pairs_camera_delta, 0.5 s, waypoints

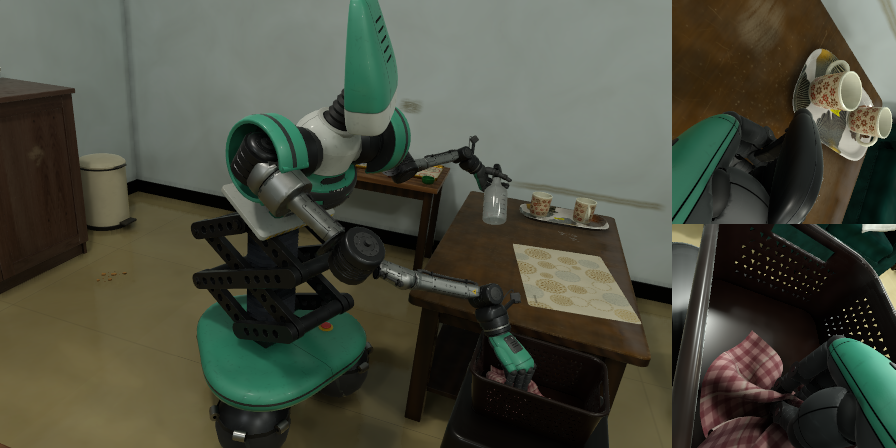R 401 376 1172, -7 92 38, 61 34 -71, 0, tips 18 49 121, 23 60 128, 3 47 123, -12 47 121, -28 49 109. L 653 -158 1958, 92 33 -21, -4 -45 -89, 25, tips 14 -25 123, 22 -70 125, 4 -59 123, -12 -61 121, -27 -78 109. Base. Camera 1183, 8 -92 -38

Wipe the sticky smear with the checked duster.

R: position x=+0 y=+0 z=+0 thumb thumb_x=+3 thumb_y=+28 thumb_z=-17 index index_x=-4 index_y=-31 index_z=-14 middle middle_x=+2 middle_y=-6 middle_z=-4 ring ring_x=+0 ring_y=+0 ring_z=+0 little little_x=+0 little_y=+0 little_z=+0 | L: position x=-12 y=-2 z=+8 rotation rx=-1.2 ry=-5.1 rz=+7.3 grip=-15 thumb thumb_x=+1 thumb_y=-4 thumb_z=+0 index index_x=+0 index_y=+1 index_z=-1 middle middle_x=+0 middle_y=+4 middle_z=-1 ring ring_x=+0 ring_y=+0 ring_z=+0 little little_x=-2 little_y=+3 little_z=+1 | base forward=+0 left=+0 turn_left=+0.0
